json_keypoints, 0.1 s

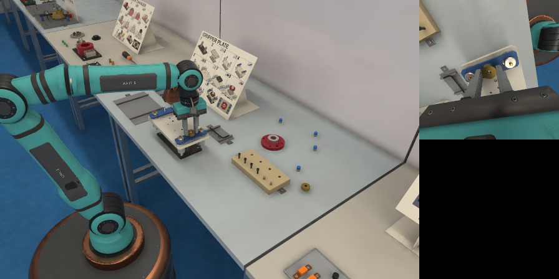R 424 -26 972, 0 0 -100, -100 -6 0, 29. Base. Camera 110 -1021 1700, 29 75 -59, 93 -37 -1
{"arm": {"points": [424.0, -26.2, 1091.5, 448.7, -24.8, 971.6, 399.9, -27.6, 971.5]}, "base": [0.0, 0.0, 0.000]}

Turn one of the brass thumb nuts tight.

{"arm": {"points": [423.3, -25.5, 1091.6, 433.2, -28.0, 971.6, 413.7, -23.0, 971.6]}, "base": [-0.1, -0.2, 0.000]}
